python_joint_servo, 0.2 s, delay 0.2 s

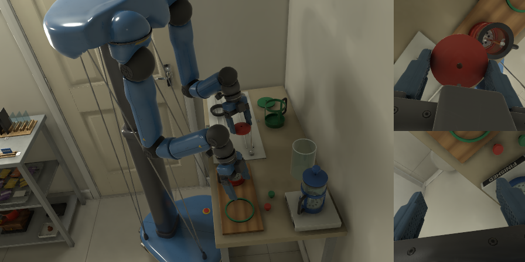R joints 14 -9 132 0 -106 2, 402 -298 219, 29 -8 -95, 28 96 1, 94. L joints -37 -4 132 1 -112 -5, 358 2 244, 22 -19 -96, -67 -74 -1, 75. Torso joints 845. Base. Camera 573 -1070 1136, -28 72 -63, 96 26 -12
right.servo_j([0.245, -0.156, 2.310, -0.007, -1.850, 0.038])
right.gripper.move(0.094)
left.servo_j([-0.645, -0.066, 2.310, 0.019, -1.947, -0.081])
left.gripper.move(0.075)
torso.move(0.845)
base.move(0.000, 0.000, 0.000)

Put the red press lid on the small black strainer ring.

right.servo_j([0.243, -0.157, 2.311, -0.007, -1.851, 0.039])
left.servo_j([-0.759, 0.018, 2.196, 0.051, -1.923, -0.145])
left.gripper.move(0.068)
